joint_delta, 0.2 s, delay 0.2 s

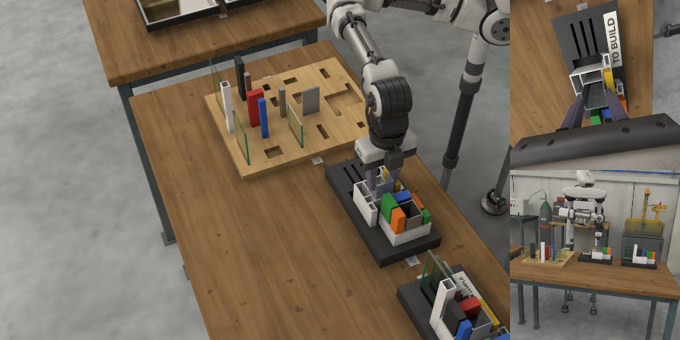R joints 37 104 -87 113 104 -87 -6, 659 161 104, 0 0 -100, -99 13 0, 39. Torso joints 627. Base. Camera 1192 811 1071, -25 -62 -74, -89 45 -8

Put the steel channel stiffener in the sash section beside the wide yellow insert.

R499499498501497501501510
